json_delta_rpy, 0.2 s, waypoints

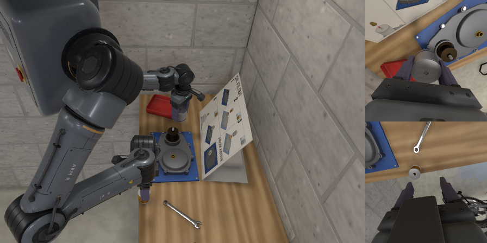R 136 -203 1001, 0 0 -100, -51 -86 0, 70. L 467 46 988, -1 0 -100, -96 -28 1, 60. Base. Camera -156 -711 1879, 47 55 -69, 80 -59 7

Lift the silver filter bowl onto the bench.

{"right": {"position": {"x": -0.2, "y": 0.0, "z": -0.1}, "rotation": {"roll": 0.0, "pitch": 0.1, "yaw": 0.0}}, "left": {"position": {"x": 32.9, "y": 20.0, "z": -29.2}, "rotation": {"roll": 0.0, "pitch": -0.7, "yaw": -1.0}, "grip": 0.60}}
